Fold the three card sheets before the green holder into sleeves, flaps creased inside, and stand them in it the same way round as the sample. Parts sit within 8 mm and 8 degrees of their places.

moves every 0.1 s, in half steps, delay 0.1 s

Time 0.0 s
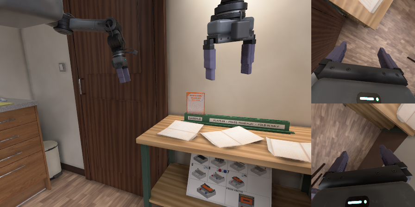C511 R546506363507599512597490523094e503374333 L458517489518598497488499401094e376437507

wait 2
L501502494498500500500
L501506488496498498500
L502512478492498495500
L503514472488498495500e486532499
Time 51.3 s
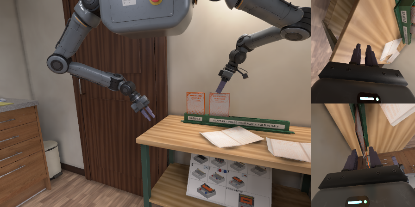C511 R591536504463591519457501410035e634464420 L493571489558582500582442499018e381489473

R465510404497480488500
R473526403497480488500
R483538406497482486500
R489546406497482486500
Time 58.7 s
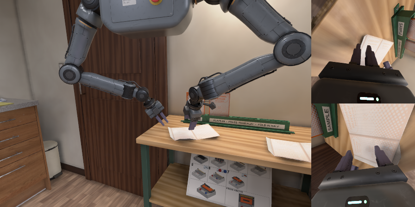C511 R542574472491584554513555417066e606489391 L511579490556582513580443519018e398502466

R500504500 L500504500
R498510500 L502508502
R498518502 L506514503
R498524502e497508512 L508522505
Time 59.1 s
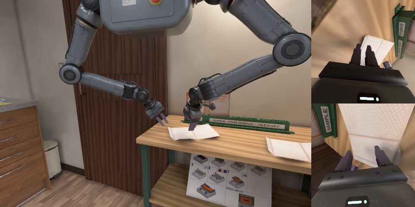C511 R542576473491584554513555417066e606489391 L512580490556582513580443519018e398502466

R500530502498500500500e495510512 L508526505
R500532502 L508522505
R500528500 L512518503
R500522500 L520512500
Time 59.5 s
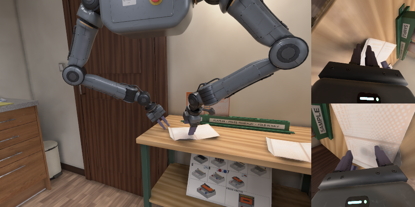C511 R541583473491584553513554417066e604492393 L513585491556582513580443518018e401504466

R502514500 L526504499
R502512500 L524500500
L524494500
L526492501
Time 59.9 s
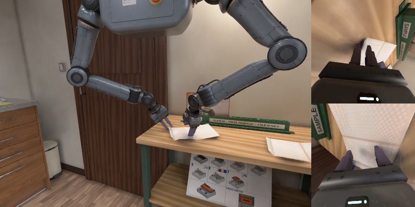C511 R541584473491584553513554417065e603492393 L518586491556582513580443519018e406506466

L524494500
L524498500
L518506500
L510516501
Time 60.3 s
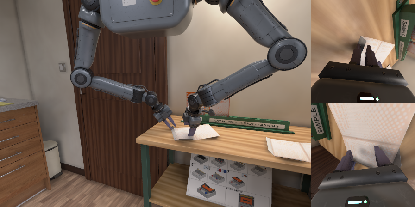C511 R541584473491584553513553417065e603492393 L523586491556582513580443518018e410507466

L504522500
L502524500
L502516500
L502498500
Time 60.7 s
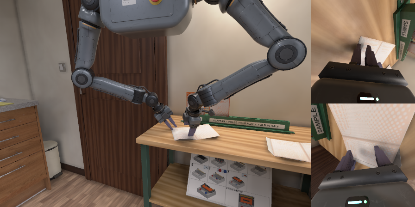C511 R541584473492585553513553416065e604492393 L524587491556582513580443518017e411508467

L502492478
L502492440
R502500500 L501504432
R502480500 L500518464
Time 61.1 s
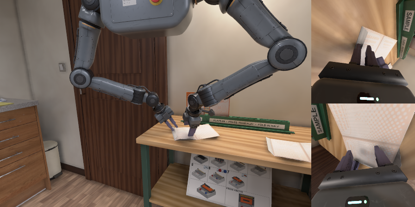C511 R541584473491585553513553416065e604492393 L524586483556582512580443518018e410508464

R488464483504496500500 L499524492
R462464452506490503500 L496524498
R447474422506486503500 L498526498
R448486413504488500500
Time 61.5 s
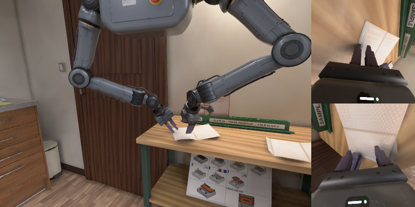C511 R536577466488583554517556419066e605490390 L524587481557581513579442518016e410508462

R459506422504492500500
R475534445
R488542475
R497526506
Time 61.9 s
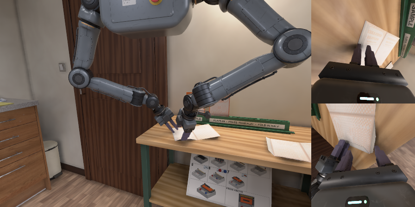C511 R528581452485582556521558421066e600489383 L524587481557581513579442518016e410508462

R500508522
R502498524
R504494522
R504492522
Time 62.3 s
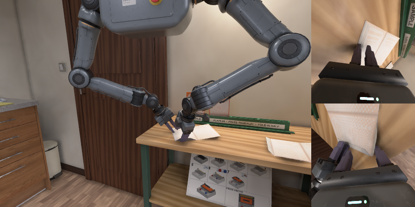C511 R528583456485582555520557421066e598492385 L524587481556581513579442518016e410508462

R503492526
R501498526
R502508518
R501518506
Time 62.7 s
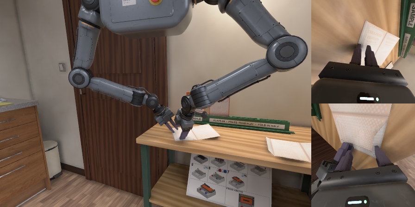C511 R528582461485582555520557421066e598493387 L524587481556581513579442518016e410508462

R502522502
R502522502
R502524502
hold
